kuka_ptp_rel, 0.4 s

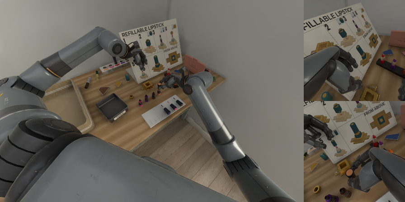R joints 31 15 -36 109 45 -68 65, 522 131 71, -34 73 -59, 94 26 -22, 7, tips 17 30 123, 25 63 125, 6 45 65, -14 43 57. L joints 21 78 -10 107 -108 58 -128, 578 259 135, 14 -41 -90, -96 -28 -3, 33, tips 17 -22 123, 26 -72 124, 6 -71 124, -13 -40 66. Torso joints 545. Base. Head 22 54. Camera 118 27 491, 55 22 -81, 37 -93 0

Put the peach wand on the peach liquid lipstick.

R: PTP_REL {A1 -0.36, A2 0.01, A3 -0.19, A4 -0.20, A5 -0.14, A6 0.43, A7 -0.31}
R: GRIP(5.7)
R: SET_thumb({thumb_x -1.5, thumb_y -5.5, thumb_z 1.2})
R: SET_index({index_x 1.1, index_y 6.0, index_z 1.6})
L: GRIP(32.8)
